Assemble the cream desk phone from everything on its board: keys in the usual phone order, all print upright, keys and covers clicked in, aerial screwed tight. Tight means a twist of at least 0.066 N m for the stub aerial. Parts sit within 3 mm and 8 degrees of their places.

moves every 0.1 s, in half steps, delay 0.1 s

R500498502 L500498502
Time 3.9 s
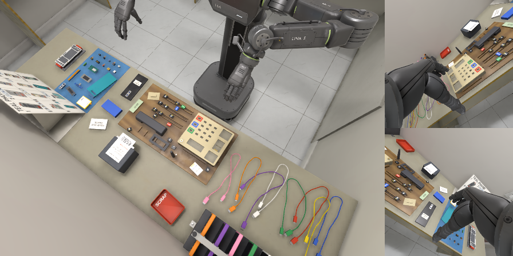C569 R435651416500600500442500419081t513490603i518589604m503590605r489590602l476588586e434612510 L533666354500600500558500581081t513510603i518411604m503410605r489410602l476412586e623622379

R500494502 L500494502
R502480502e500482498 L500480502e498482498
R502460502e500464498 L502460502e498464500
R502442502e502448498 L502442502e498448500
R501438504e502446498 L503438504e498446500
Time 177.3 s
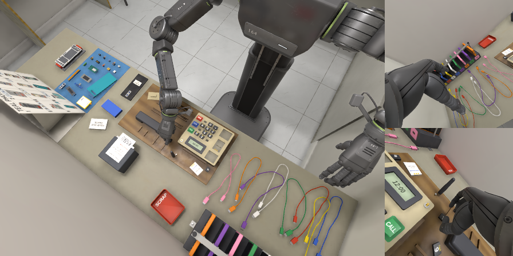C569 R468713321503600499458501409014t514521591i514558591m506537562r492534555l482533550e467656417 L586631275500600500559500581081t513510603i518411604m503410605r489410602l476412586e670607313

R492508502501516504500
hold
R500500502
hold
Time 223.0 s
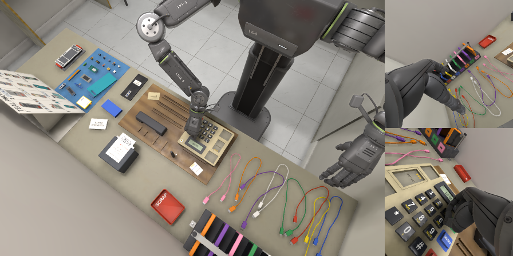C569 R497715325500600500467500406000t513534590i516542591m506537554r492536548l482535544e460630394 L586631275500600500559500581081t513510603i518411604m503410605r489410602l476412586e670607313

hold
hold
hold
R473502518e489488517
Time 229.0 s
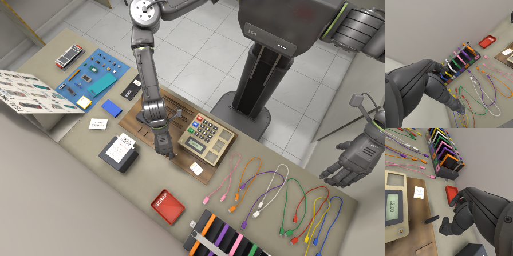C569 R471693302500600500518500402017t514519590i514560591m505537562r492534556l482533550e460614390 L586631275500600500559500581081t513510603i518411604m503410605r489410602l476412586e670607313

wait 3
R501498504
hold
hold
Rt500500501i500501502m500500501
Rt501495507i500507509m499501510
Rt500485513i501518513m499509527
Rt500476512i504523510m499533539
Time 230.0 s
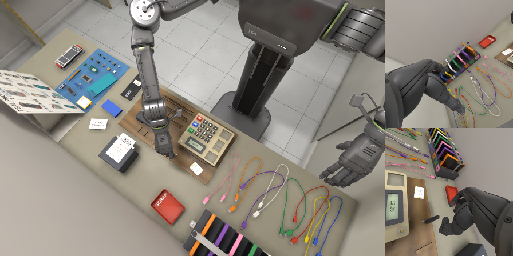C569 R471693302500600500518500402019t514518592i514562595m505536565r492534556l482533550e460614390 L586631275500600500559500581081t513510603i518411604m503410605r489410602l476412586e670607313

Rt499477506i506520504m501550531
Rt499486501i504509501m501542515
Rt499493499i502504500m501524502
hold
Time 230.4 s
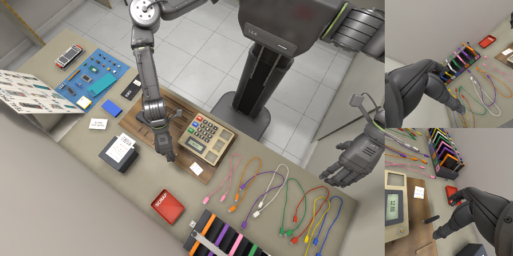C569 R471693302500600500518500402080t513492604i519588605m505581606r492534556l482533550e460614390 L586631275500600500559500581081t513510603i518411604m503410605r489410602l476412586e670607313

hold
R499502504t500505501i501495501m500494500
R499504504t500511501i501489501m500489500
R499506504t500515501i500486501m500489500
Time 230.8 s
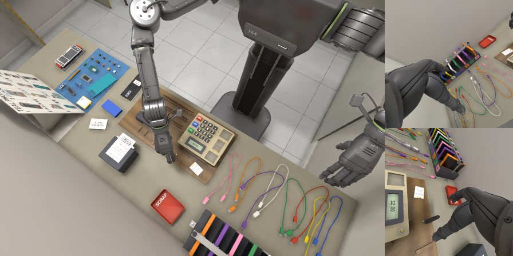C569 R471693302500600500518500402080t513492604i520585605m505586606r492534556l482533550e460614390 L586631275500600500559500581081t513510603i518411604m503410605r489410602l476412586e670607313

R501506504t500513500i500489500m500489500
R501506504t499511500i500490500m500489500
R500506502t499513500i500490500m500488500
R500506502t500512500i500489500m500488500
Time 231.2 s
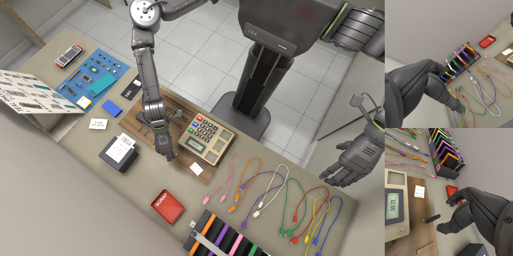C569 R471695302500600500518500402049t513509605i520570606m505571606r492534556l482533550e460615390 L586631275500600500559500581081t513510603i518411604m503410605r489410602l476412586e670607313

R500506502t500503500i500500499m500499500
R501506504t501507499i500497499m500496499r500500498l501500498
R501506504t500502500i500497500m500496500r499500500l501500500
Ri500497500m500497499
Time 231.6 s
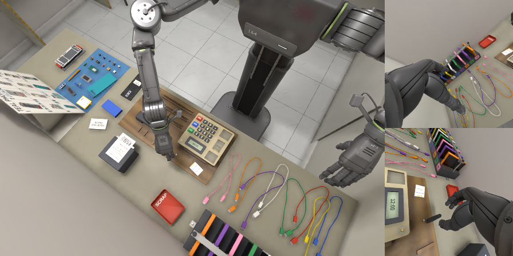C569 R471696302500600500518500402033t513518604i520564605m505564605r492534555l482533549e460616390 L586631275500600500559500581081t513510603i518411604m503410605r489410602l476412586e670607313

R501504504t500505499i500495500m500496499r500500498l500500499
Rt500501500i500499500m500499500r501500500l500499500
Rt500504499i500498500m500497500r500500499l500500499
R500500502t500498500i500501500m500500501r500500501l500500501
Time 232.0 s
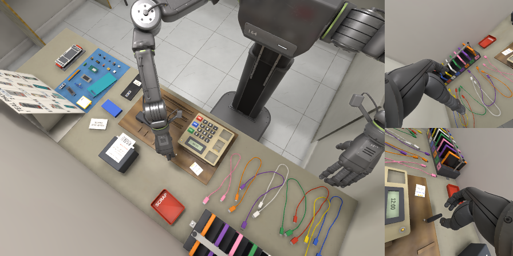C569 R471697302500600500518500402026t513521604i520559605m505559605r492534554l482532549e460617390 L586631275500600500559500581081t513510603i518411604m503410605r489410602l476412586e670607313

Rr500500501
Rt500497501
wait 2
R501518504500502500500
R501536504
R501552504
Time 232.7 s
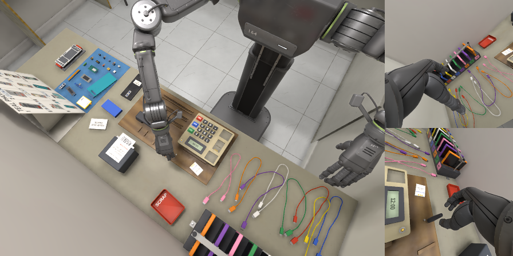C569 R471698302500600500517500401029t513519605i520560605m505559606r492534555l482533550e460617389 L586631275500600500559500581081t513510603i518411604m503410605r489410602l476412586e670607313

R501556504
R501552504
R501548504
R500538502
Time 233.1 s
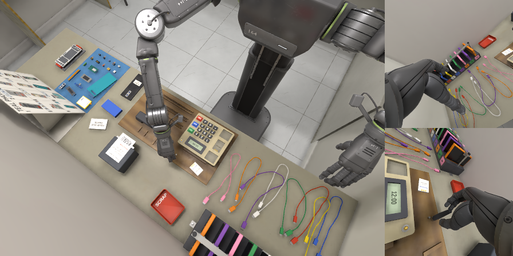C569 R471706302500600500517500401029t513519605i520560605m505559606r492534555l482533550e462623388 L586631275500600500559500581081t513510603i518411604m503410605r489410602l476412586e670607313

R500530502t500504500i500498500m500497500
R500518502t500506500i500495500m500494500
Rt500506500
Rt500505500i500495500m500494500
